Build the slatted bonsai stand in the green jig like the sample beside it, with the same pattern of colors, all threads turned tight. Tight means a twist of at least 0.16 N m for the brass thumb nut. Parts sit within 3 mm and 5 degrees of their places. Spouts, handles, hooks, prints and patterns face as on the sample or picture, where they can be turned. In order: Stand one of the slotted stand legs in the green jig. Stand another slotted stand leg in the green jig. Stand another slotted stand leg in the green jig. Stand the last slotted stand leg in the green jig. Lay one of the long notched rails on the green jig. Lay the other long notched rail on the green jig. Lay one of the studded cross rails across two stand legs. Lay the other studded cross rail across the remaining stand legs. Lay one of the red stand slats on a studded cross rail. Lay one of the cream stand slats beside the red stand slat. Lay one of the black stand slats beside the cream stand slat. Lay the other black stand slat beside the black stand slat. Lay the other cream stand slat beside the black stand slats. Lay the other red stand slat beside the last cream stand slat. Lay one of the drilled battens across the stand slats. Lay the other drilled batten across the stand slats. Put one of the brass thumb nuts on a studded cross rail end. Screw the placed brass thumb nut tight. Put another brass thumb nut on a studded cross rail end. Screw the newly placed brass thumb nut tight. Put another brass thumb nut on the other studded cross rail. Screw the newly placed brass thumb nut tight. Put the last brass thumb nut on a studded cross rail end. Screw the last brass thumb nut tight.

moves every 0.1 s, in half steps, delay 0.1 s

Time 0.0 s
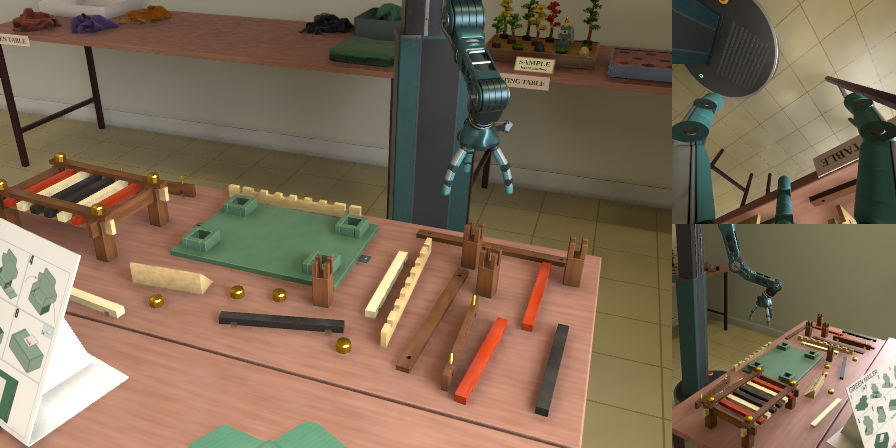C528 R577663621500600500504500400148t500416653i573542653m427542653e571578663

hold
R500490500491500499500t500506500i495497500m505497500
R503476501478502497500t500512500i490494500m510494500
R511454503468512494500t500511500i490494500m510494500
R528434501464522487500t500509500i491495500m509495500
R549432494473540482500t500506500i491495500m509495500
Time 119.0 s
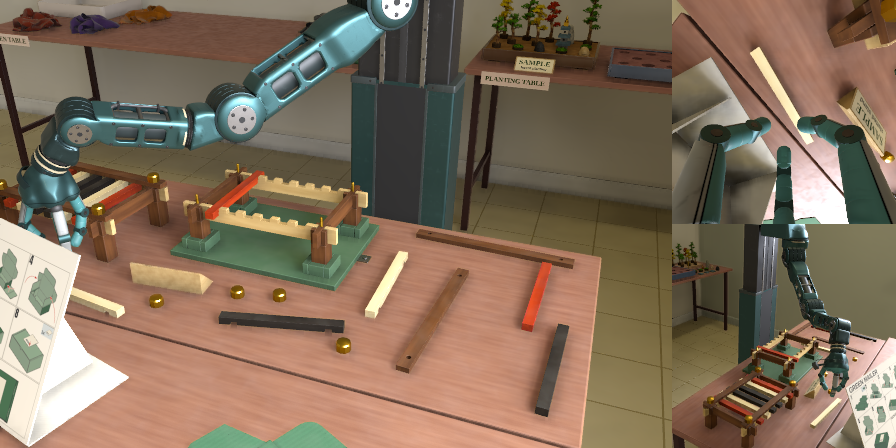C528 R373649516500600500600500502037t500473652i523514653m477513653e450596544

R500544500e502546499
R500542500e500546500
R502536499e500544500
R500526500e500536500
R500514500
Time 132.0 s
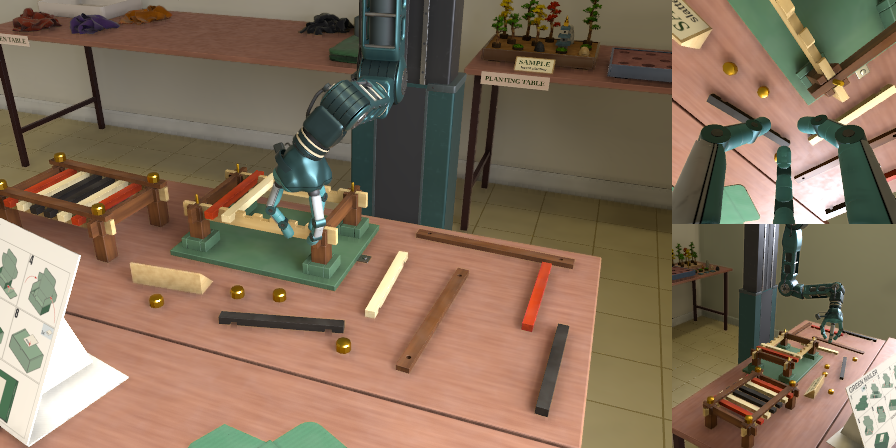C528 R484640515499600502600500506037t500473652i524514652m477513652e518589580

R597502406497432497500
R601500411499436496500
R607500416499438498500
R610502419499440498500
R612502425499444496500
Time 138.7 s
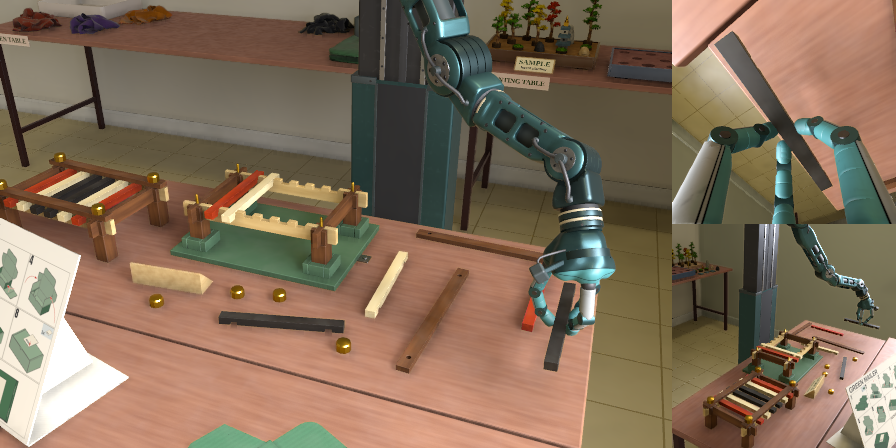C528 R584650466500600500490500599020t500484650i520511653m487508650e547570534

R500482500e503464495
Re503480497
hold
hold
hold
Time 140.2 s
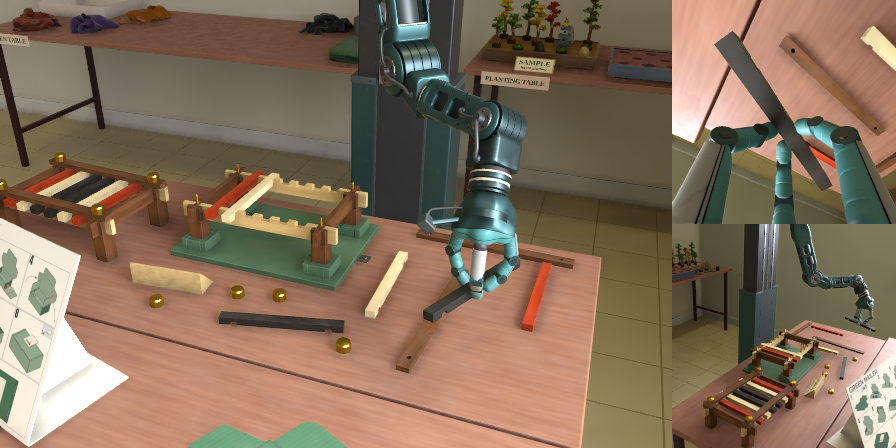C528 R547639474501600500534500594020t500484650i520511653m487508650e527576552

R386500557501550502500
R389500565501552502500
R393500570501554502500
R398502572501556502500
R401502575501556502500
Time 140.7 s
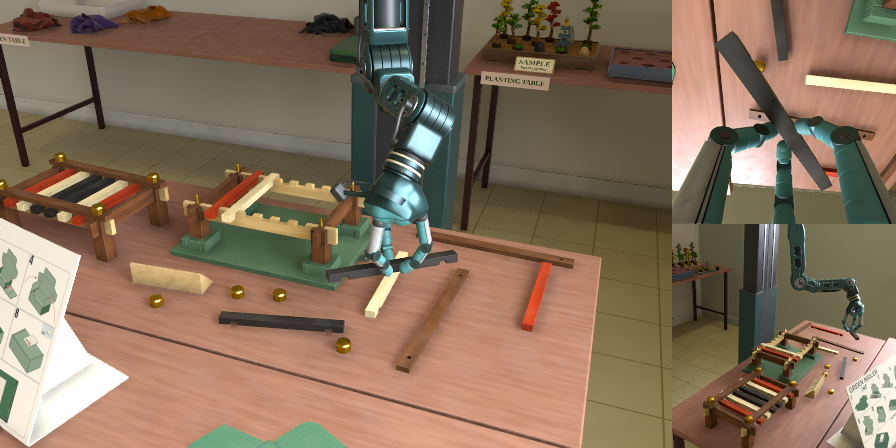C528 R516639490501600499574500568020t500484650i520511653m487508650e518580568

R410500577503556501500
R416500577503556501500
R424500576501556502500
R431502578501556502500
R435502577503556501500
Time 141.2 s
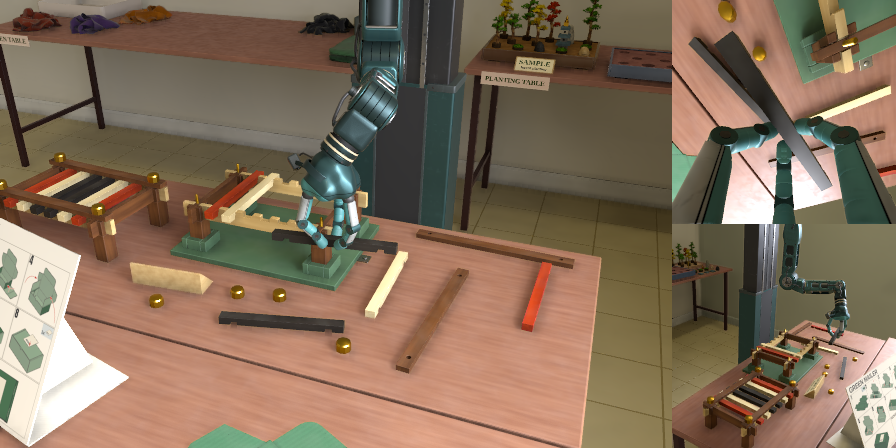C528 R492639511501600499598499520020t500484650i520511653m487508650e518580581

R441500575503556501500
R445500575501556502500
R449500574501556502500
R453500573503556501500
R456500572503556501500
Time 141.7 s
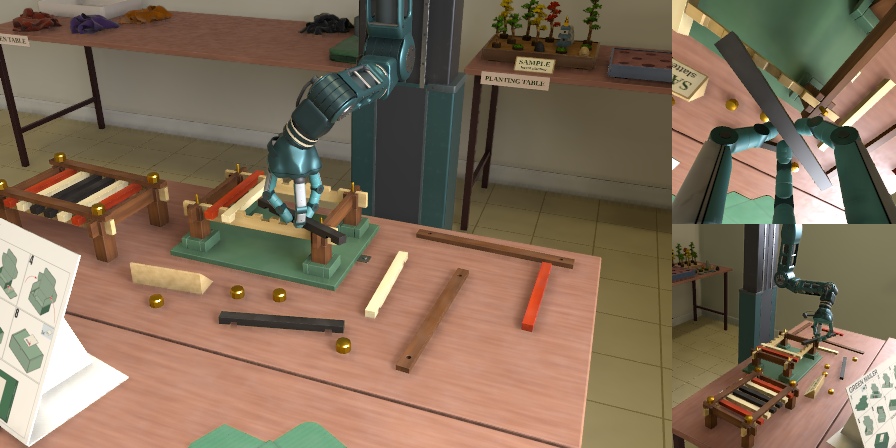C528 R475639534501600499593499463020t500484650i520511653m487508650e523580586

R461502572502556499500
R463502571502556499500
R465500571501556502500
R467500572501556502500
R472502573502556499500
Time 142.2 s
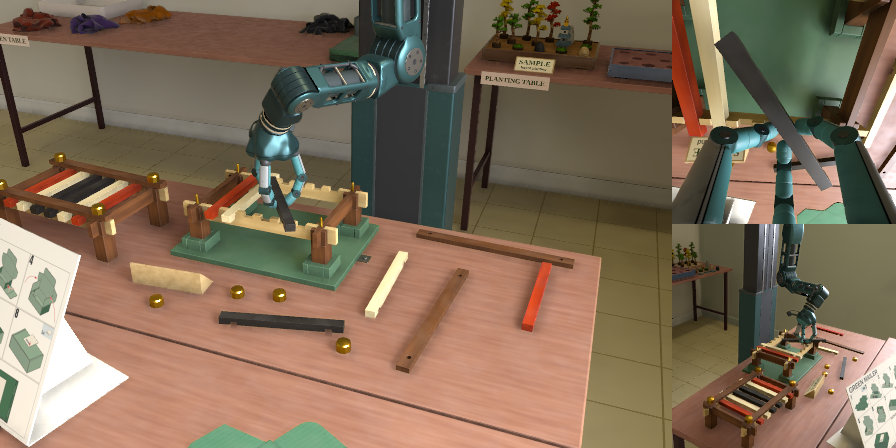C528 R465640552500600499565499424020t500484650i520511653m487508650e526580583

R475502570502554499500
R479504562503546501500
R482506553503540501500
R487512538502528499500
R493516523502518499500
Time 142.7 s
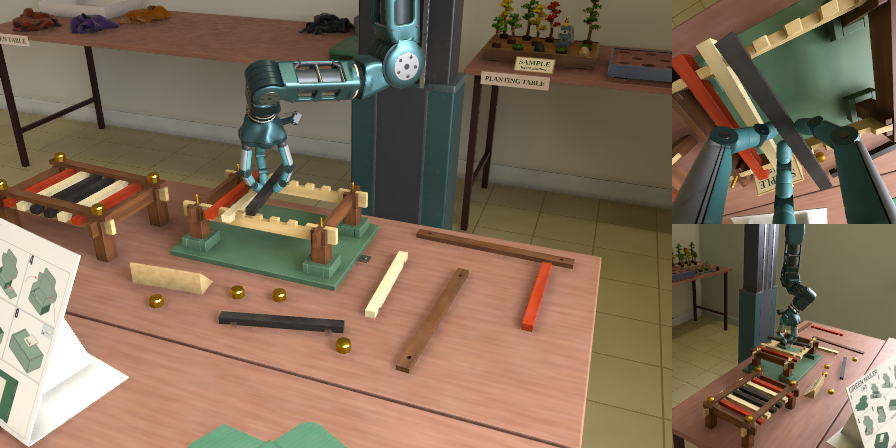C528 R458641571500600499520499402020t500484650i520511653m487508650e523580578

R497512511
hold
R499500498500500500500
hold
R500500500
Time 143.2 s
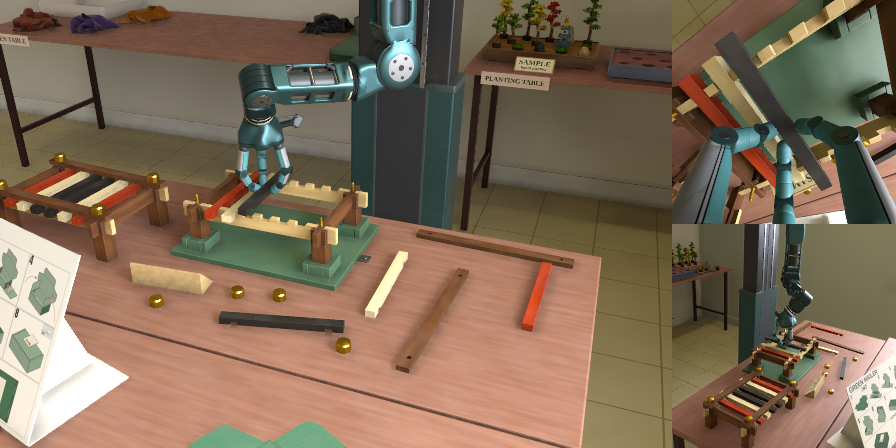C528 R458643573500600500515500401020t500484650i520511653m487508650e522580577

R501504502500502500500
R501508504499504498500
R501508502
R500506500
R502506499
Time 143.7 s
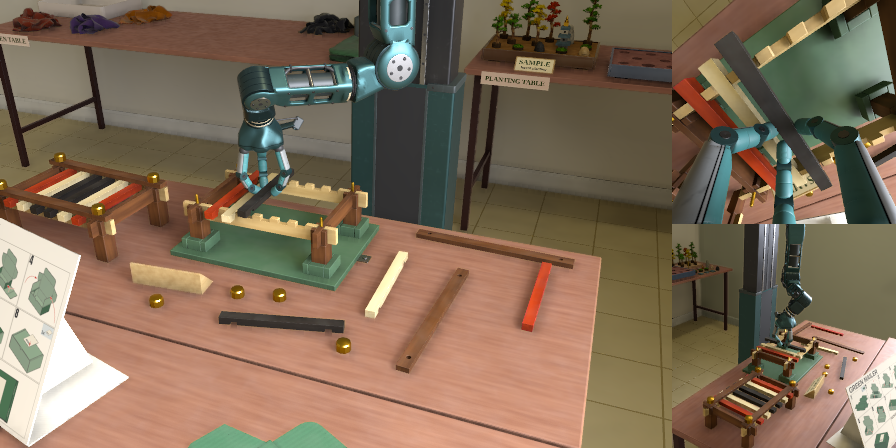C528 R458645574501600499513499401020t500484650i520511653m487508650e522580577

R500506500
R500508500
R500508500
R502510499
R500510500498500501500
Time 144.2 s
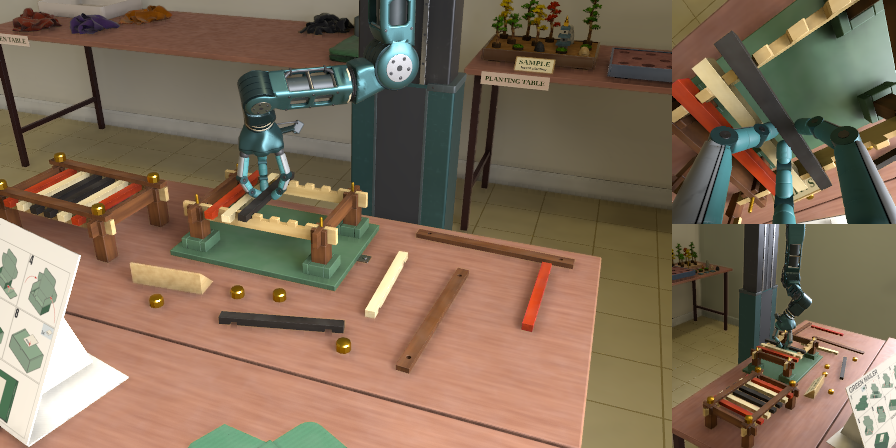C528 R458647574501600500513499401020t500484650i520512653m487508650e522580577

R500508500
R500508500
hold
R500502500
hold
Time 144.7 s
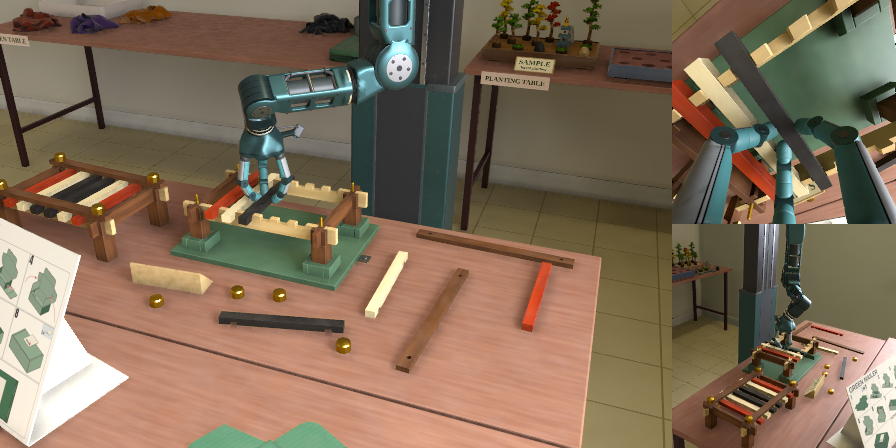C528 R458649574501600499513499401020t500484650i520512653m487508650e522580577

hold
R502500499t500503499i487493494m505497498
R504498499t500498500i493496496m500500499
Rt500492502i500500499m493504502
R505498496t500490502i503502500m490506503
Rt500491502m491505503
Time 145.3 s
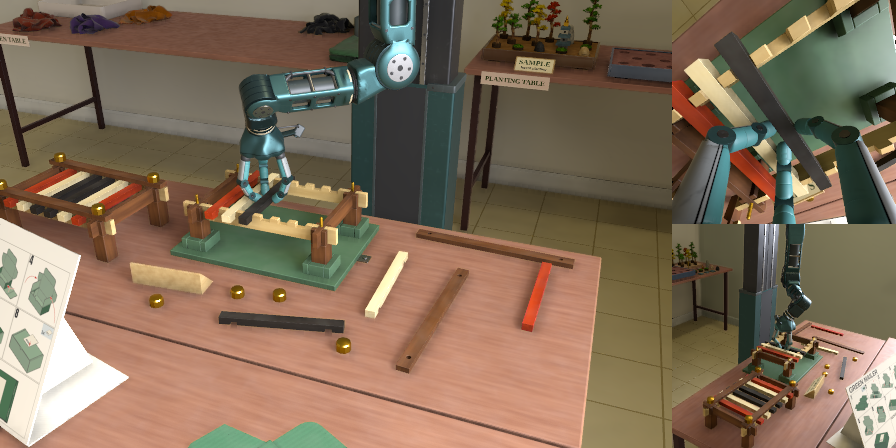C528 R459648574501600499513499401027t500479651i520512652m483510651e522580577

R502498499t500494501i503502500m493504501
Rm497502500
Rt500501500m499500500
R500496500m501499500
R499474496500498500500
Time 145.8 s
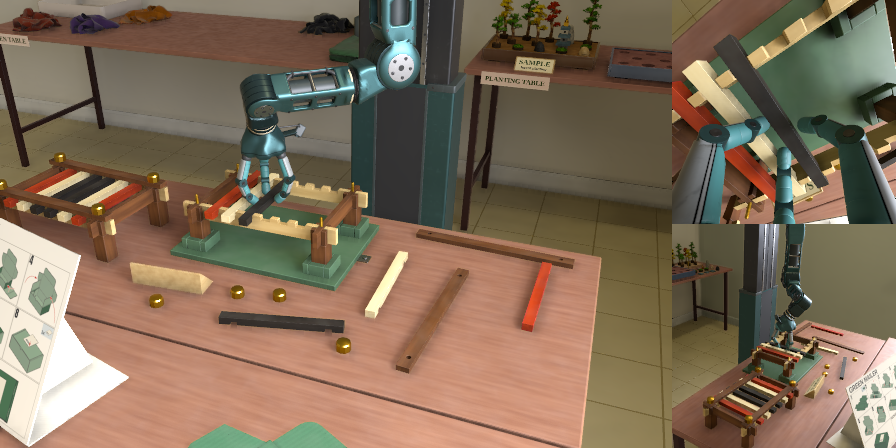C528 R459648573501600499513499401039t500472653i524514652m475514653e523580577

R502452487500492500500
R508460449500466500500
R514478409500438500500
R518490389500426500500
R518496384500424500500
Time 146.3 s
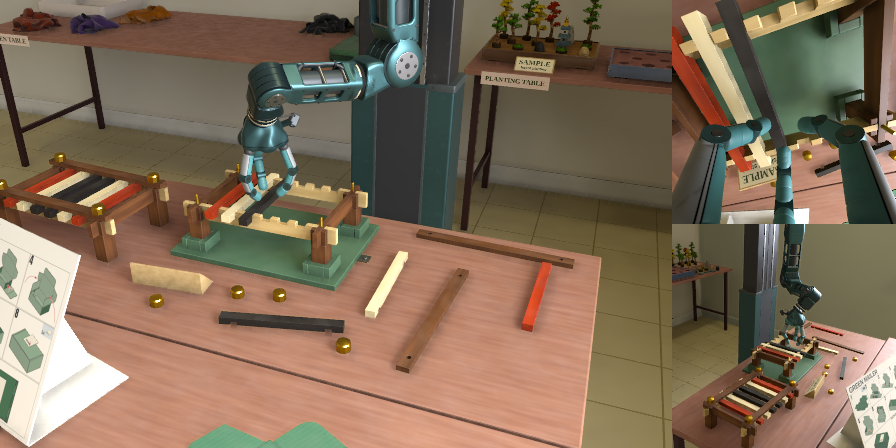C528 R461640560501600500543499410038t500473653i524514652m477514652e524580579

R518500382500422500500
R516502385498422501500
R516502385498422501500
R518502384497422499500
R518504382497422499500
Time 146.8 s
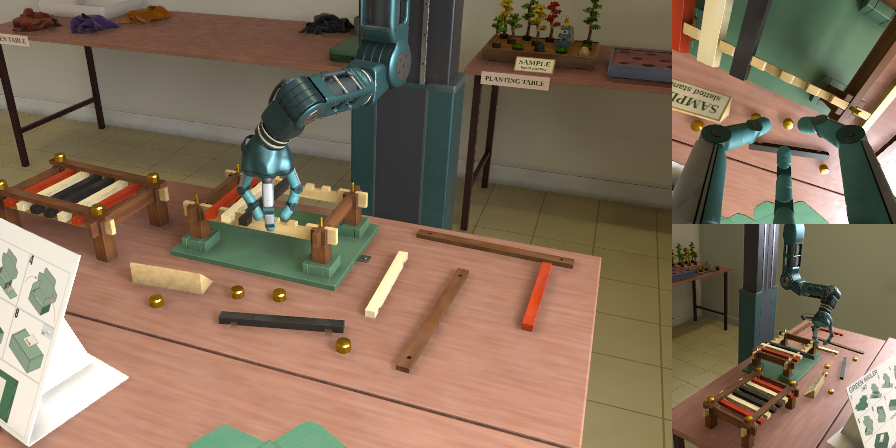C528 R466640529500600501592500461038t500473653i524514652m477514652e518580578

R518510382497422499500
R516526385497424499500
R515544394496430501500
R511562420496446501500
R507572451497466499500
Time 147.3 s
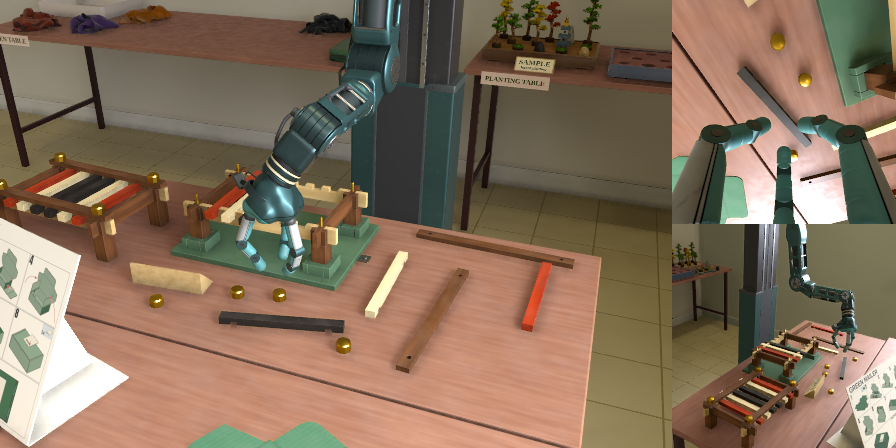C528 R471649498499600501595500532038t500473653i524514652m477514652e512579563

R503564478497484499500
R500548494
R500526500
hold
R500500500
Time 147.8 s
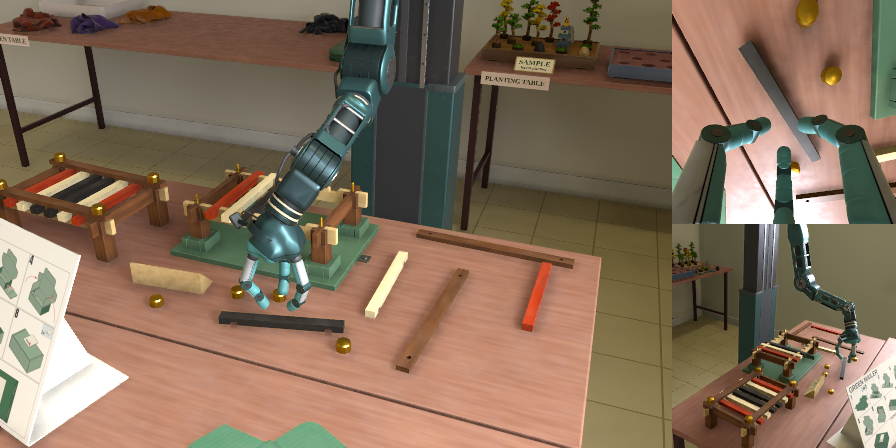C528 R471659495500600500592500538038t500473653i524514652m477514652e511579559

hold
R500504500t500497500i502501500m498501500
R498518501
R498534501m498501500
R499546503
R499548503
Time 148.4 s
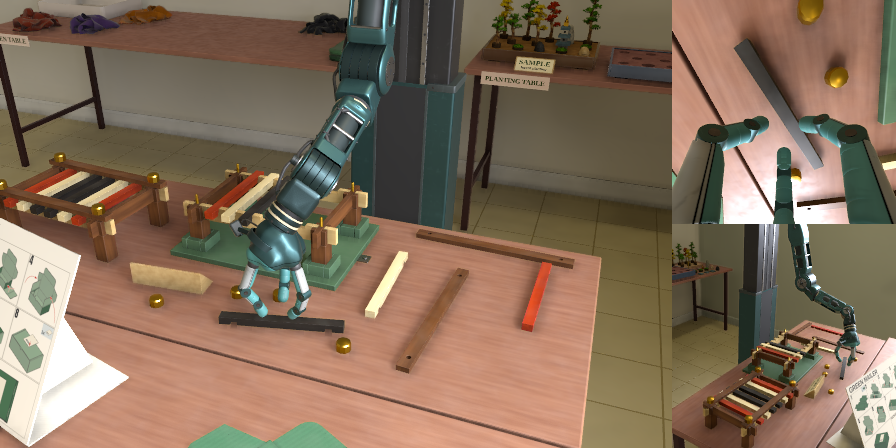C528 R471665495500600500592500538042t500470653i525515652m475515652e510578557

R500538500
R500526500
hold
R500504500
R500500500
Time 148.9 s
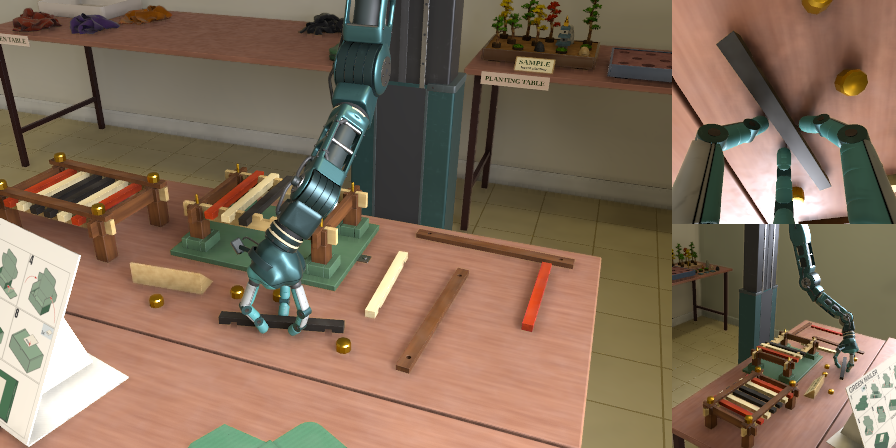C528 R471672495500600500592500538043t500470653i526515652m475515652e508577552

hold
Rt500503500i498499500m502499500
Rt500509500i493496500m507496500
Rt500512500i490494500m510494500
Rt500502499i498499499m503498499
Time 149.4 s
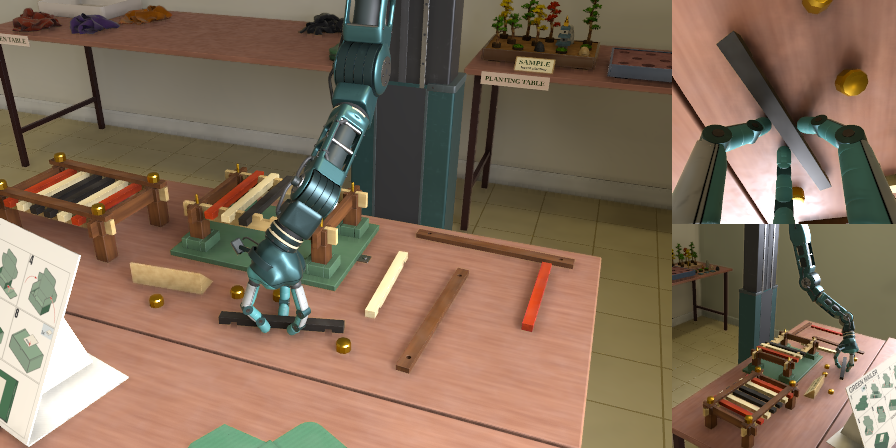C528 R471672495500600500592500538029t500478653i520512652m480512653e508577552

Rt500505498i493496497m507496497
Rt500508496i489493494m510494495
Ri488493495m511494495
Rt500507497
hold
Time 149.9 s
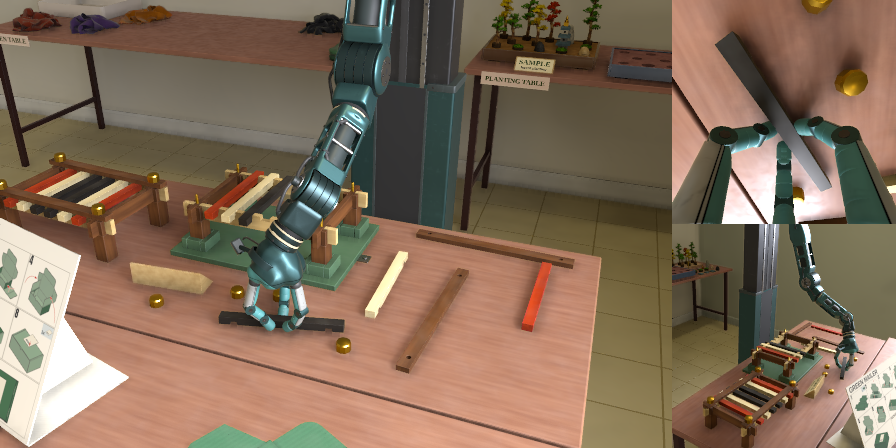C528 R471672495500600500592500538020t500483650i520512652m486508650e508577552

Rt500504498
hold
R500496500
R500472500
R501442504500502500500
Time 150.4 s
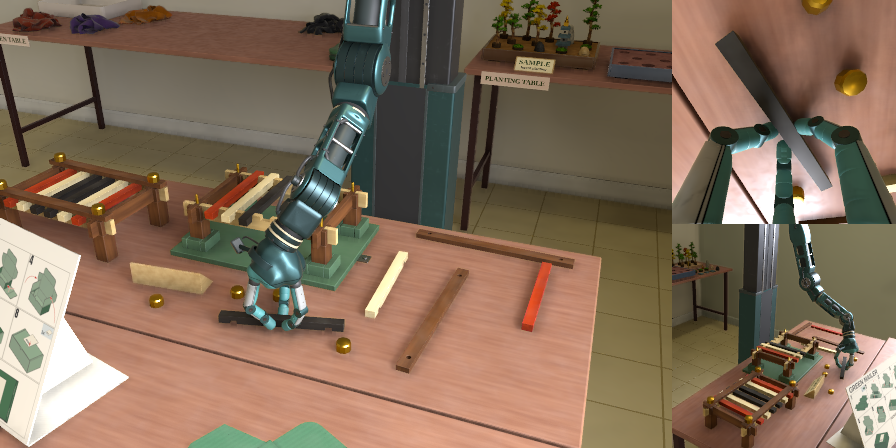C528 R471670495500600500592500538020t500484650i520512652m487508650e508577554

R501412515500510500500
R499392530500518500500
R498398551500534500500
R496416571502548499500
R495442580502556499500
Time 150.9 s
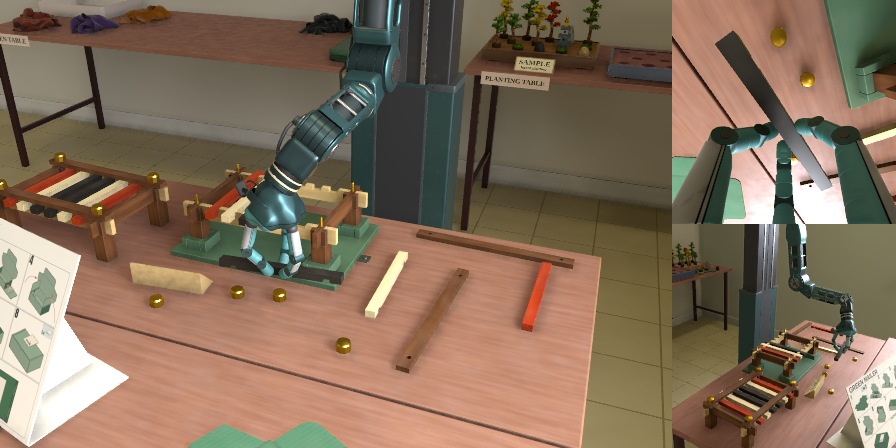C528 R471645505500600499599500515020t500484650i520512652m487508650e514580569

R496464582502558499500
R496482583502560499500
R494494584502560499500
R494498584500558500500
R494500582500558500500
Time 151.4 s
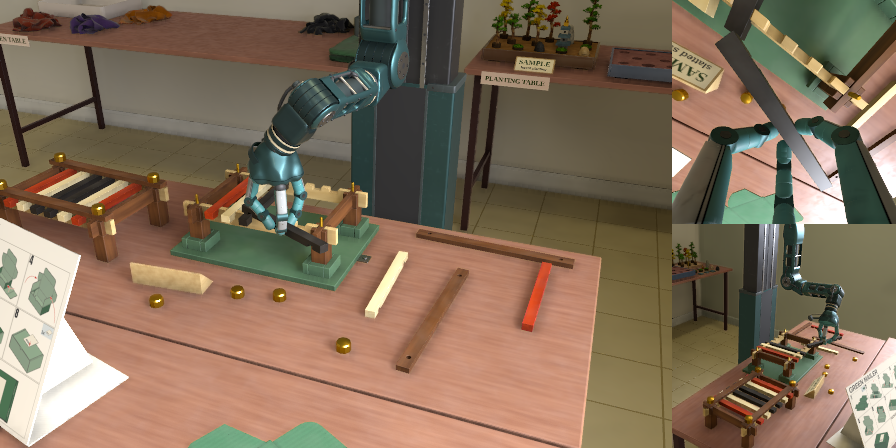C528 R470639526500600499594500466020t500484650i520512652m487508650e518580577

R496500582502558499500
R496500582502558499500
R496500582503556501500
R496502583502556499500
R496502582502556499500
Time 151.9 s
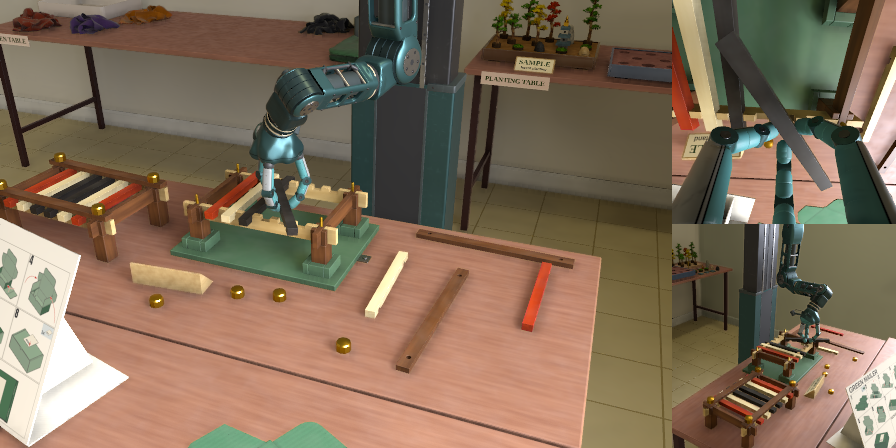C528 R468639551500600499559499419020t500484650i520512652m487508650e525580583

R497504579502556499500
R496506571503550501500
R497506560503542501500
R498510543502530499500
R499514528502520499500
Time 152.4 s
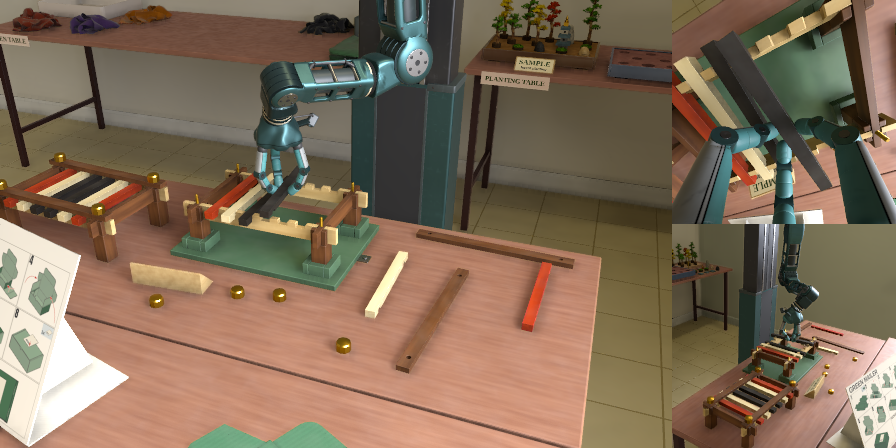C528 R467641567500600500521500402020t500484650i520512652m487508650e529579582

R498512513500510500500
R499504504
hold
hold
hold
R500504500502502499500
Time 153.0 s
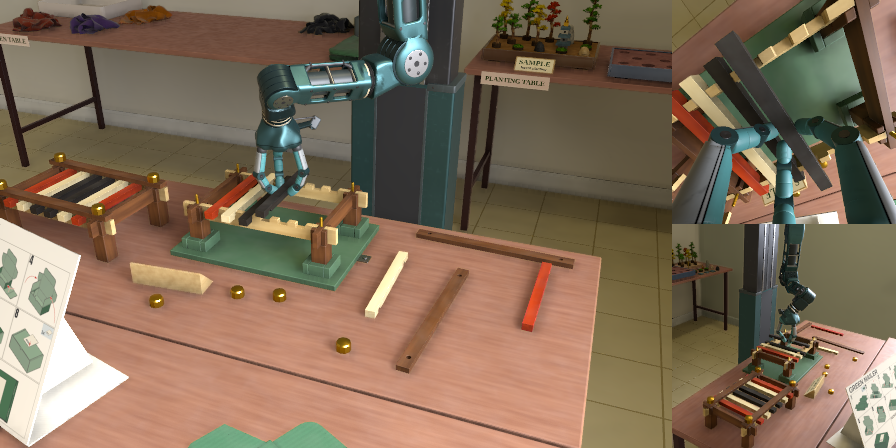C528 R467643570500600499515499401020t500484650i520512652m487508650e529579581

R501508502
R501510502499502498500
R501508502
R500506500
R500506500
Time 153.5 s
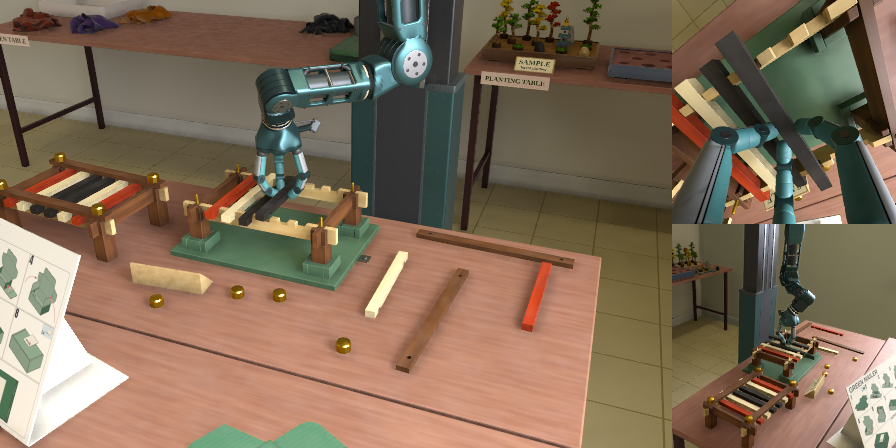C528 R467645570501600500513500401020t500484650i520512652m487508650e528580581

R500508500
R500508500
R499508498
R499508498
R500510500
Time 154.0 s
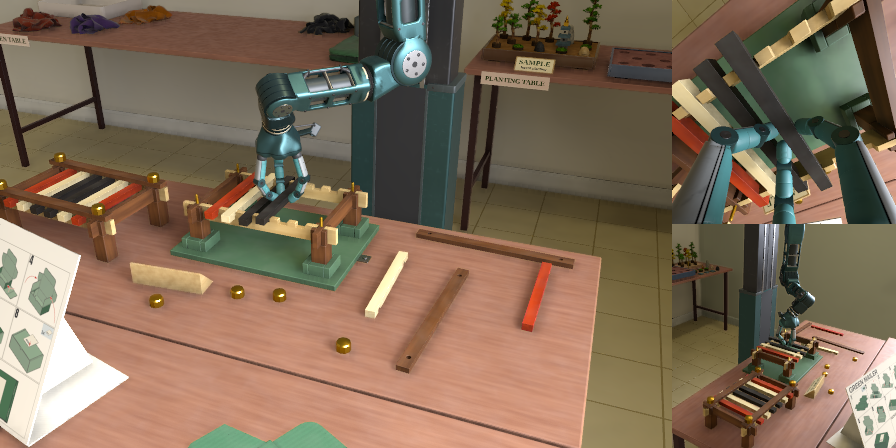C528 R467647570501600500514500401020t500484650i520512652m487508650e528580581

R500510500
R500508500
hold
hold
R502498499
R504498499t500501499i490494495m503498498
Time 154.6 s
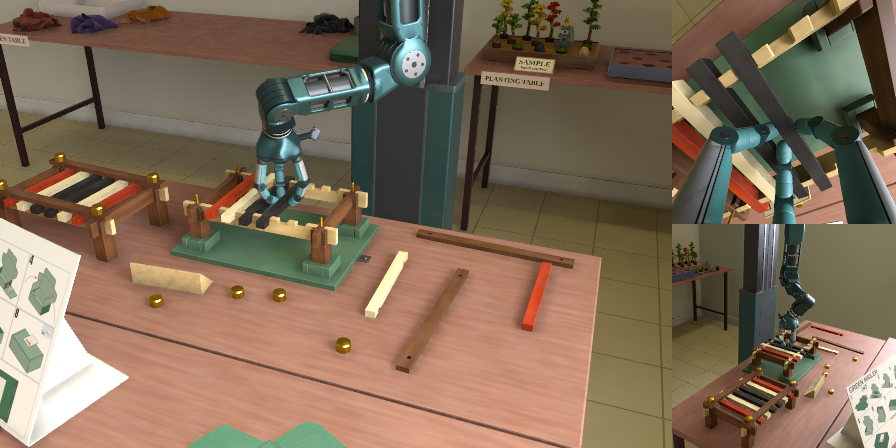C528 R467649570501600500514500401020t500484650i520512652m487508650e528580581

R504498499t500496501i496498498m497502501
R506496498t500491502i502501500m491505502
Rt500490502i503502500m491505502
Rt500491502m492505502
Rm494503501
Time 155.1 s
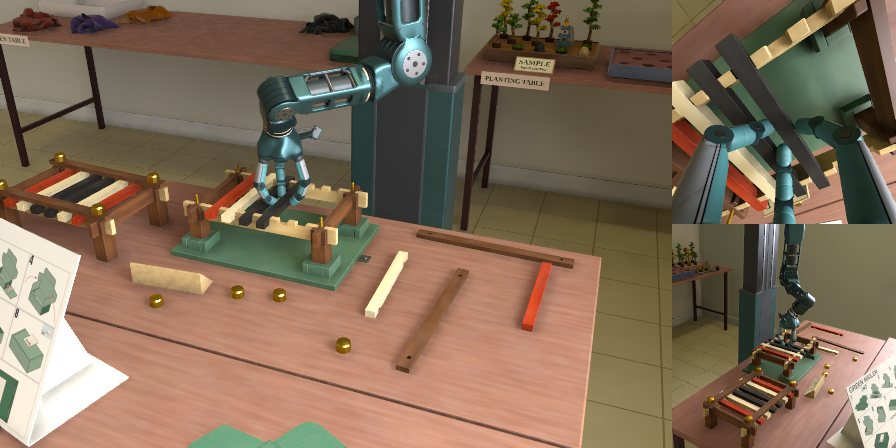C528 R468648570501600500514500401034t500475652i522513652m479512652e528580581

Rt500499501m498501501
Rt500501500
Rm501499500
hold
R500496500
R499474498500498500500
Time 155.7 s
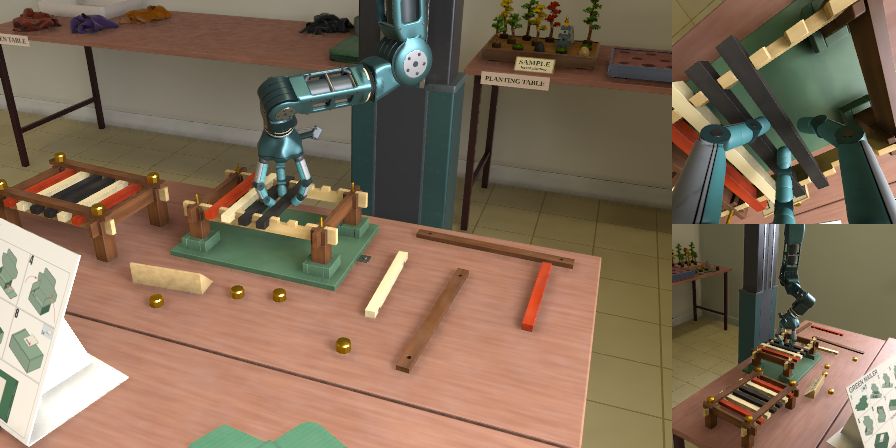C528 R468648570501600500514500401038t500473653i523513652m476514653e528580581

R496454487500492500500
R484462451500466500500
R475480413500440500500
R487490391500428500500
R506496386500424500500
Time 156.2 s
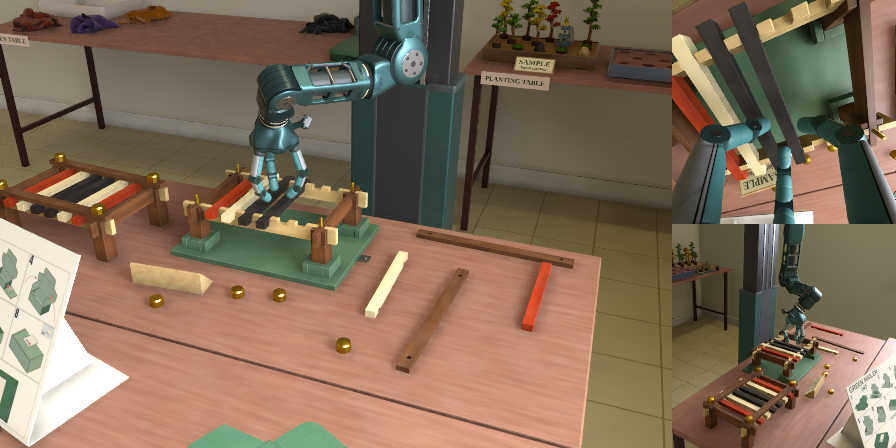C528 R465640560501600500537500407038t500473653i523513652m476514653e525580581

R531498391500422500500
R551500399498424501500
R569500410497424499500
R584500423497424499500
R599502442497424499500
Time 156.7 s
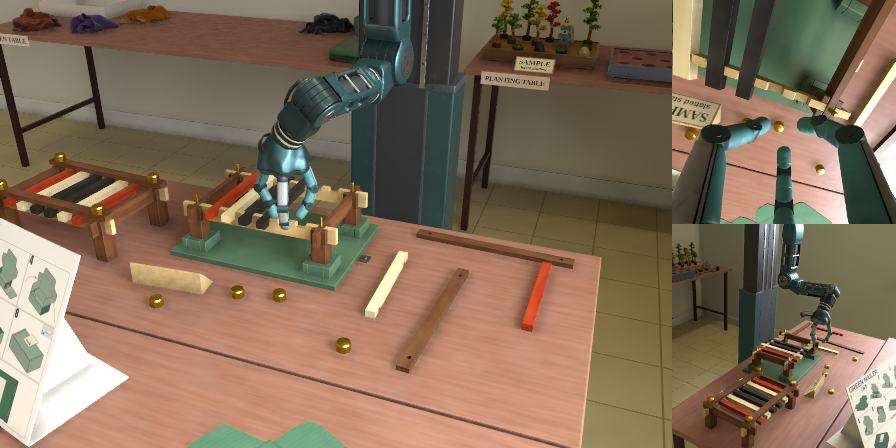C528 R475640532500600502589501455038t500473653i523513652m476514653e520580581

R607506460497424499500
R613510483497422499500
R614516506497422497500
R609530529499426496500
R596544542499430498500
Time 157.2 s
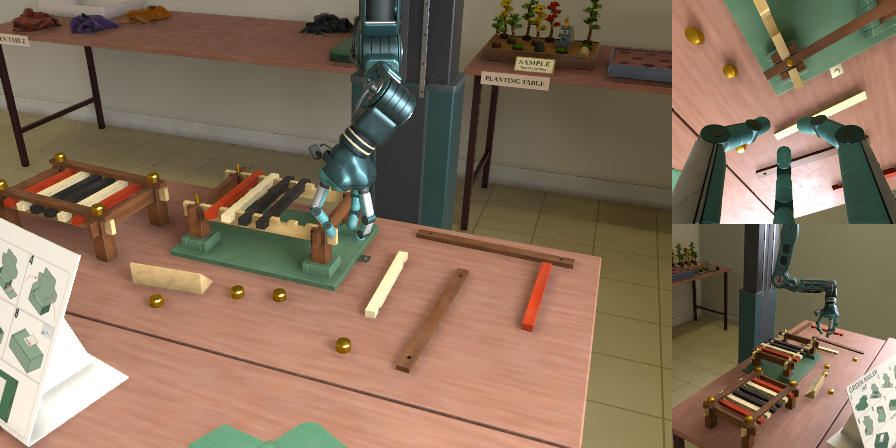C528 R506642524499600501595501532038t500473653i523513652m476514653e513578595

R569560542499446498500
R541568535499464496500
R520560521499482496500
R507546508
R501526502
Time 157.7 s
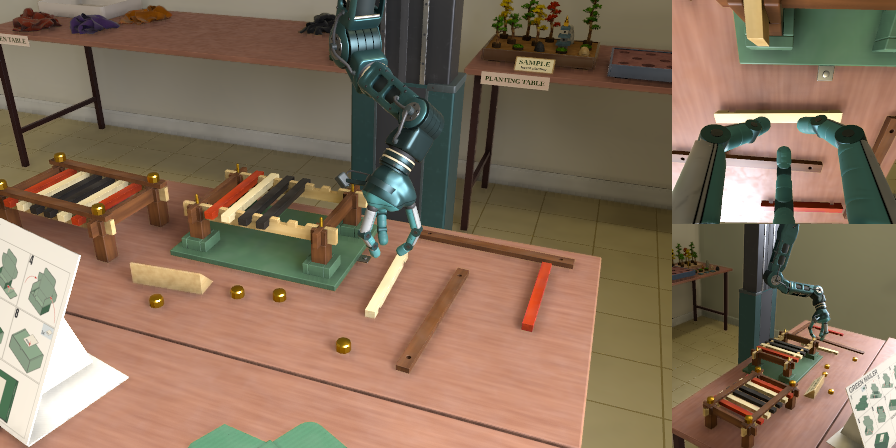C528 R520658532499600500577501564038t500473653i523513652m476514653e506577598

hold
hold
hold
R500516500t500498500i502501500m498501500
R499536498
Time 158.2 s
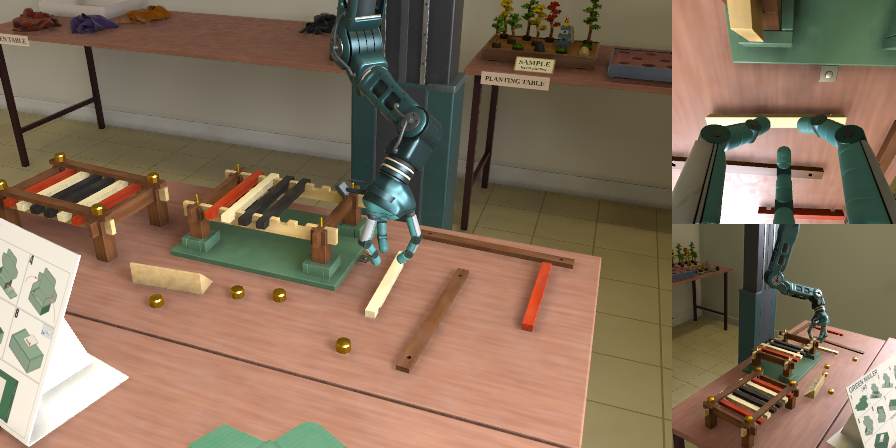C528 R520661532500600500577500564039t500472653i524514652m476514653e506577597

R499544498i502501500
R498544501
R500536500
R500524500
R501512502
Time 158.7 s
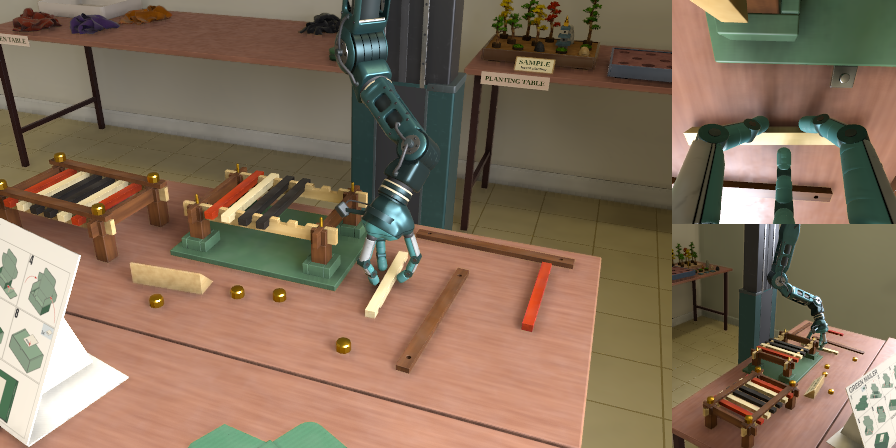C528 R520671532500600500577500564042t500471653i525515652m475515653e508578594

R500504500
hold
R500500500502500499500
hold
hold
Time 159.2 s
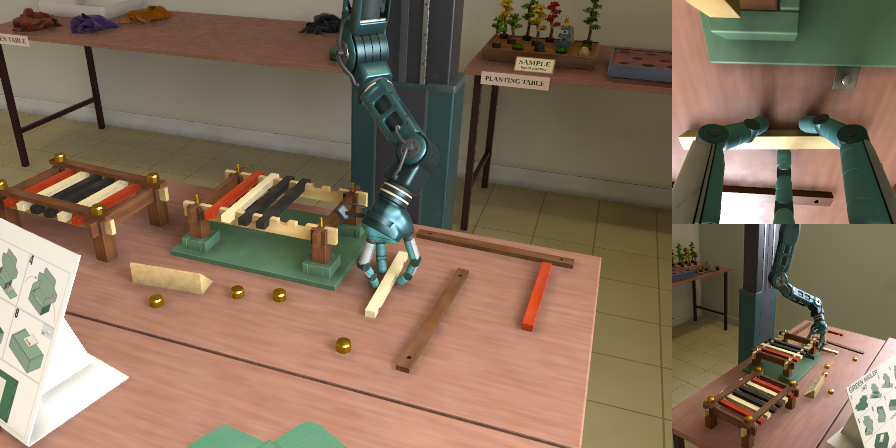C528 R520672532500600501577500564042t500471653i525515652m475515653e509578593

Rt500503500i498499500m503498500
Rt500509500i493496500m507496500
Rt500511500i490494500m510494500
Rt500504499i496498499m504497499
Rt500506497i492495496m509495496
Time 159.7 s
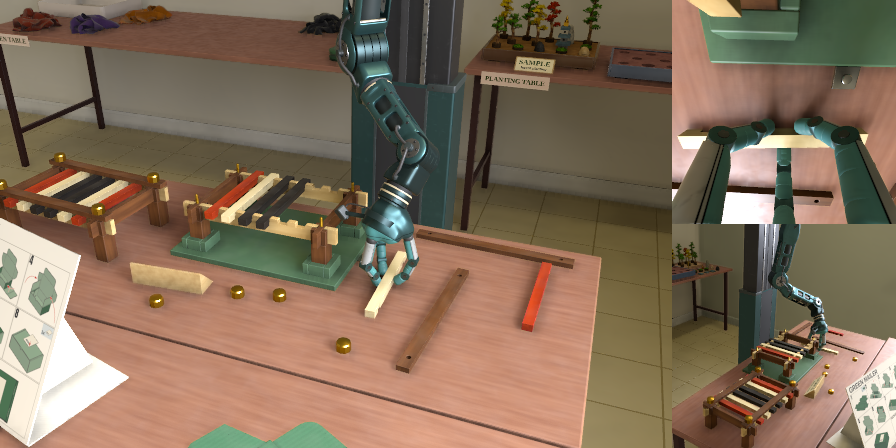C528 R520672532500600501577500564027t500479653i519511653m481511653e509578593

Rt500509495i489494494m513492493
hold
hold
R499472498
R499442496t500505498
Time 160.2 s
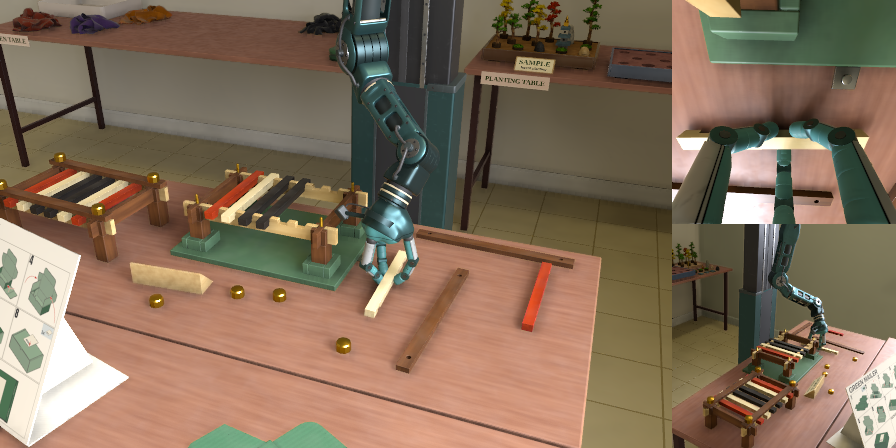C528 R520671532500600501577500564021t500483650i514508650m481511652e509578593

R496412489
R490394478
R477394457
R463408434
R446438415
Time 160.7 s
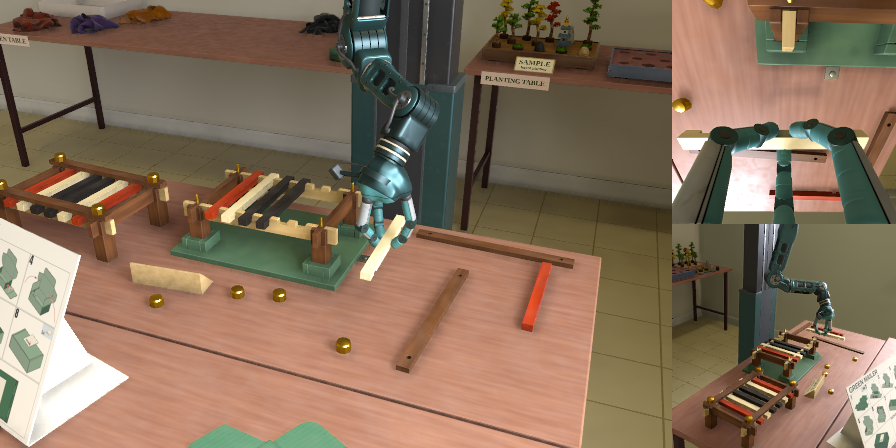C528 R516646525500600501577499564020t500484650i514508650m480511653e509577598

R428464406
R415484408
R405496418499502503500
R397500427
R392500435
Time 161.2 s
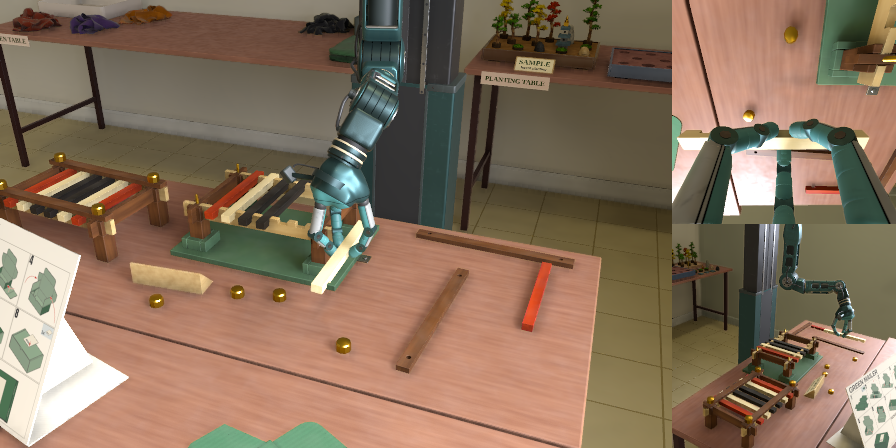C528 R495639501500600501578499563020t500484650i514508650m480511653e518580580

R387500445
R384502455
R382502463500502500500
R385500471
R397498482
